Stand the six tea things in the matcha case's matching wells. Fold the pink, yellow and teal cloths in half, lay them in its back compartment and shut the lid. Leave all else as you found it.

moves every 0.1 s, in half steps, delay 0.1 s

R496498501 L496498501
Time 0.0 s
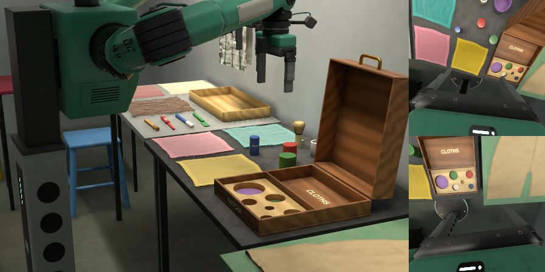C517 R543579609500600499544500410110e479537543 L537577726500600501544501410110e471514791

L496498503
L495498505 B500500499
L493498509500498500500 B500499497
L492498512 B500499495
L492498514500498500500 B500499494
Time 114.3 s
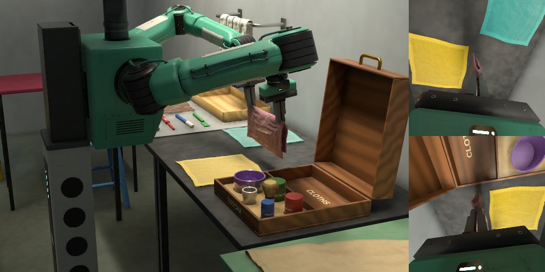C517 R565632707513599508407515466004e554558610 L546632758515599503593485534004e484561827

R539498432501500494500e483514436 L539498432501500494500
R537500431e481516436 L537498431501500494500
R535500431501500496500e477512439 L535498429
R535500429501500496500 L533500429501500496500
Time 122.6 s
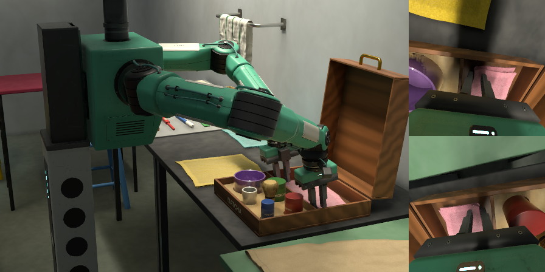C517 R580672636513599508407515466020e526582560 L562672686516599503593484534020e519586765

R494430501 L494432501
R492418501 L492418501
R487412508 L489414508498500502500
R483416517498500502504e498478500 L485418517498502502504
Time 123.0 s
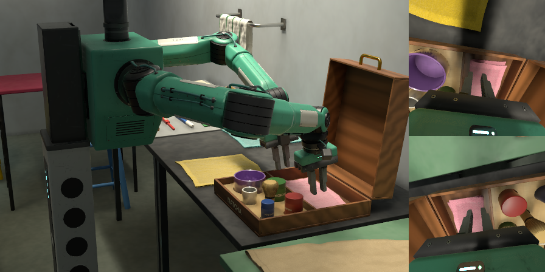C517 R579656636513599508407515466020e521579557 L561656687516599502593485534020e518577769

R472434535e512474512 L472432535498502502500
R461450555498502502504 L463450555499500504505
R451472569499502504500 L455470569499500504500
R450486574499502504505 L454486573499502504504
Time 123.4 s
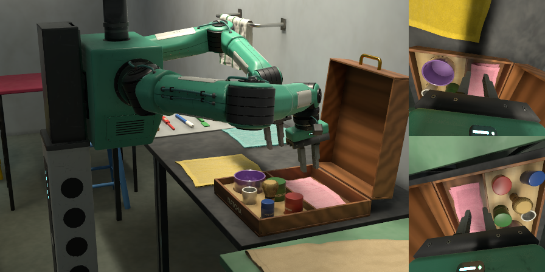C517 R572645646511599507406513467028e526575561 L554645697513599501593487533029e514569781

R450494576499502504500 L452494575
R450494574499502504504 L452494573499502504504
R450494574499500504500e548474553 L452494573499502506500
R448494576499500504504 L450494576499502506504e463488569
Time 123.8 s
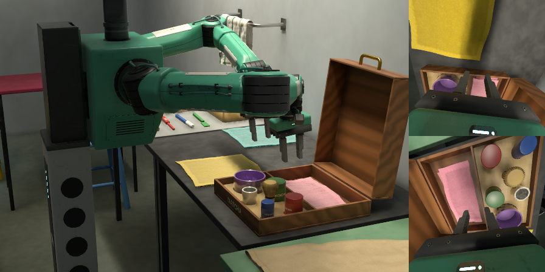C517 R561645662508600506406509468037e536570571 L544644713510599500594490532037e508568798

R450492576499502504500 L452494575499502504500e459490570
R448494576499502504504 L450494576499502504504
R448494574499502504500 L450496576499502506500
R448494574501502504505 L452496575499502506505
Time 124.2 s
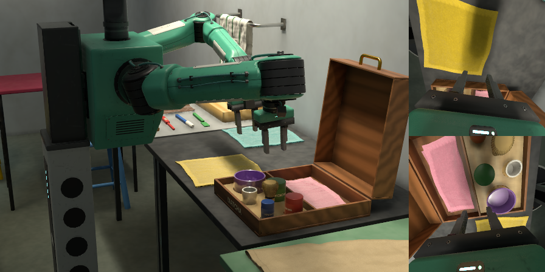C517 R551643678505600504405506469045e546566586 L534643729507600498595494530045e498566814

R447500572501502504500 L449500572
R445508568499500504500e538492581 L447508568501500504500
R442522563499500504500e535500585 L446524562501500504500
R442536555e532514578 L444538554499502504500
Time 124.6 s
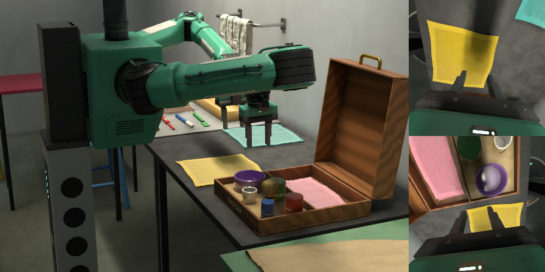C517 R540646693502600503405503470050e554564603 L523646743504600498595497530050e486568827

R445550544501500504500e527526573 L444550542499502504500
R447558535501500504500e524530567 L447558535
R450558529 L450558529500500502500
R455552524500500502500 L455550524500500502500
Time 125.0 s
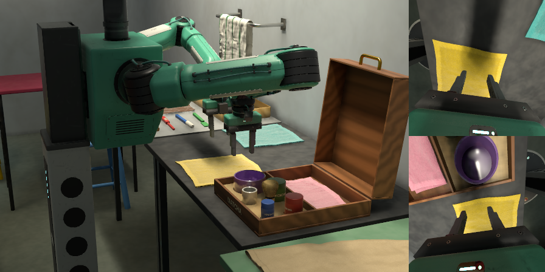C517 R529657701500600503405501470050e559570618 L512658751502600497596499529050e478575835

R466538516 L466536516500500502500e486518511
R477526510 L477526510
R489512504 L489510504
hold
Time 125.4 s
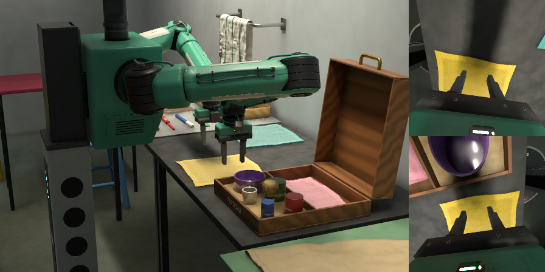C517 R523664704500600503405501470050e561575624 L507664754501600497596500529050e475578837

hold
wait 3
L500500498
R500498498 L502500498
hold
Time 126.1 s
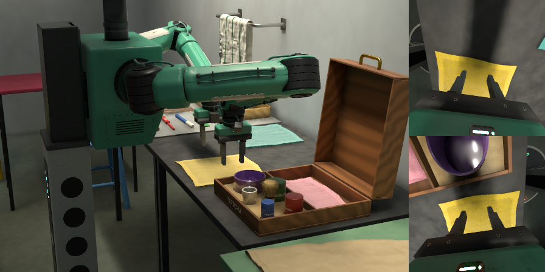C517 R524664704500600503405501470050e560575624 L508664754501600497596500529050e475578837

hold
R498500498
L498500498
R498506498 L498506498
R498516498498502500500 L498514500
R498524498 L498524500
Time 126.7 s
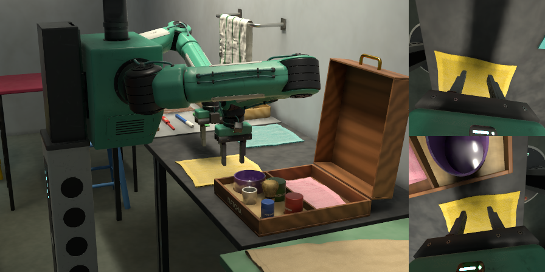C517 R524665703500600503404500470050e561576624 L508665754501600497596500529050e476579837

R496530499 L496530501
R496534499 L498532500
R496532499 L498532500
R498530498500500502500e501518506 L498530500500498500500
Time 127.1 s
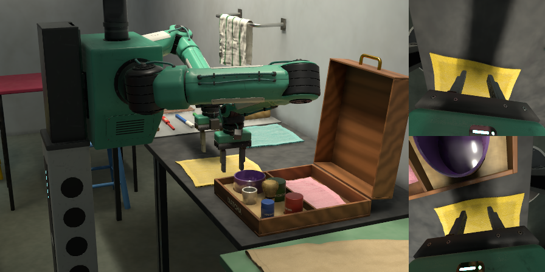C517 R523672703499600502404500471050e561581626 L507671754501600497596500529050e476584837

R498526498e502512502 L498524500
R498520498 L498518498
R498512498 L498512498
hold
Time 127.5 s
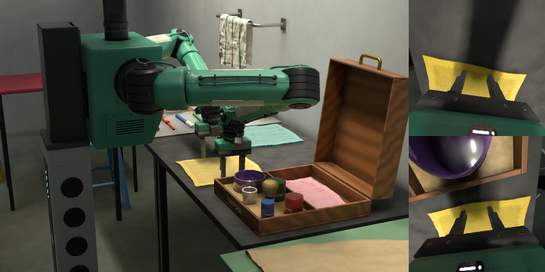C517 R523677703498600502404499471050e561583627 L507676754501600497595500530050e477586836

R498500498 L498502500
hold
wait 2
R500500500
R498504500 L498502498
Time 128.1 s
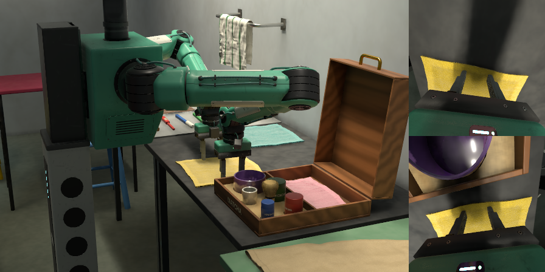C517 R523677703498600502404499471050e561583627 L507677754501600497595500530050e477587836

R498504498 L498504498
R498504498 L500504500
R500504498 L500504500
R498504498 L498504498
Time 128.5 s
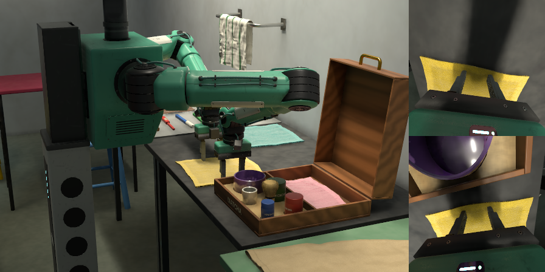C517 R523678703498600502404499471050e561584627 L507678754501600497595500530050e477587836

R498504498 L498504498
R498506498 L498504498
hold
R498504498500500500492 L498504498498500500492
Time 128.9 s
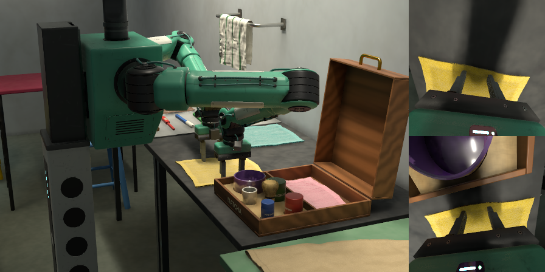C517 R523679703499600502404500471050e561584627 L507679754501600497595500530050e477588836

hold
L498502500500500500500
hold
R498504498500500500493 L498504500500500500493
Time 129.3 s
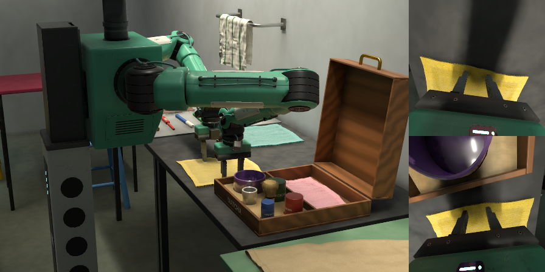C517 R523679703499600503404500471043e561585627 L507679754501600497595500530043e477588836

hold
R498502498500500502492 L498504500500500500492
hold
R500504498500500500492 L500502500500500502492
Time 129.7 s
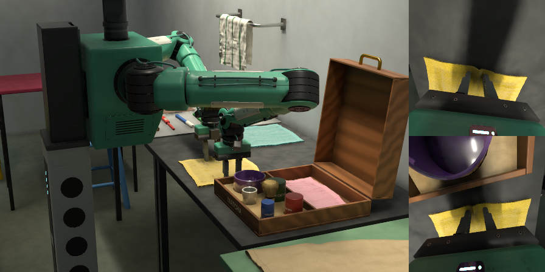C517 R523679703499600503404500471029e561585626 L507679754501600496595500530029e477588836

hold
R498504498500500500493 L500504500500500500493
hold
R498504498500500500492 L498502498500500500493
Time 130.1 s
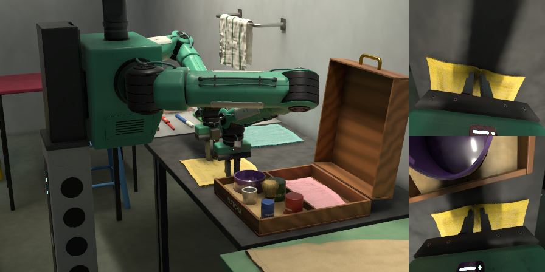C517 R523679703499600503404500471015e561585627 L507679754500600496595501530015e477588836

R498504498498500500492 L498504498500500500493
hold
hold
L498502498
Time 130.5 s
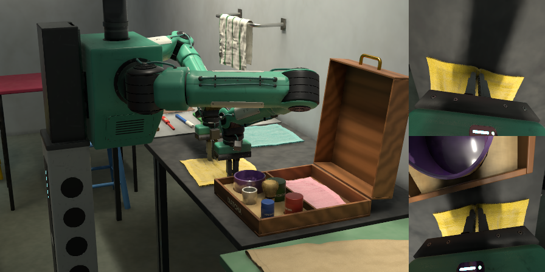C517 R523679703499600502404500471007e561584627 L507679754500600497595501530007e477588836

hold
hold
R498504498 L498504498
hold
hold
hold
hold
hold
hold
hold
hold
hold
L498502498
hold
L498504498
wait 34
R498488498 L496488499
R496470499 L496470499
R496450499 L498450498500502500495
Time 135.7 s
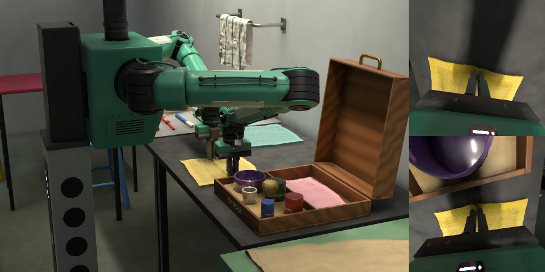C517 R523675703499600502404499471006e561583626 L507675754500600496595501530007e476587837

R498434498 L498436498
R498430498 L498430498
R498428498e493452485 L498428498e492456503
R500430498e492452487 L498430498e492454503
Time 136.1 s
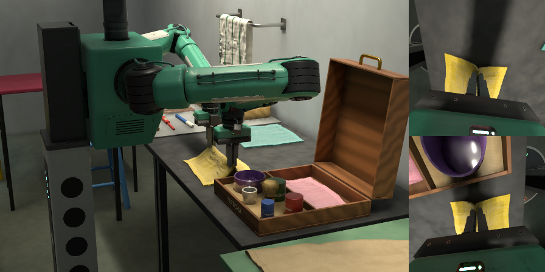C517 R523662703499600502404500471006e560574623 L507662754500600496596501529004e474578838

R500430498e492456487 L498432498
R498430498e491460485 L498432500
R500430498e489460486 L500432500502498498500
R510432500502500498500 L508432499
